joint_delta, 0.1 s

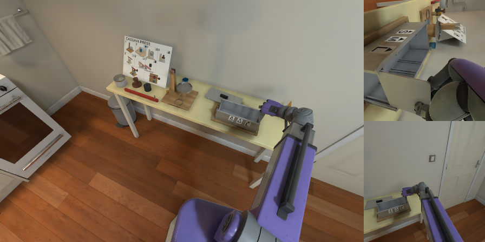R joints 21 86 66 54 -61 -135, 711 -108 159, 72 -11 -68, 16 99 1, 0, tips 15 41 122, 24 54 121, 7 55 123, -8 29 64, -17 31 56. Torso joints 646. Base. Head 16 53. Camera 27 191 818, 58 17 -80, 27 -96 0

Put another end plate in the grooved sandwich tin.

Rt502513495i498493498m499493497r500500499l500500501 B500500500
